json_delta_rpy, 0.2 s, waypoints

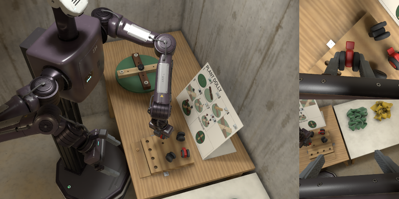R 390 -314 444, 60 24 -76, 41 -91 3, 110. L 456 43 106, 6 23 -97, 98 -19 1, 37. Base. Camera 650 -731 1393, -21 58 -79, 93 37 3

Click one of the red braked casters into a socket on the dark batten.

{"right": {"position": {"x": 0.1, "y": 0.5, "z": 0.2}}, "left": {"position": {"x": -14.2, "y": 39.7, "z": 12.5}, "rotation": {"roll": -2.6, "pitch": -1.7, "yaw": 2.0}, "grip": 0.25}, "base": {"forward": 0.1, "left": -0.1, "turn_left": 0.0}}
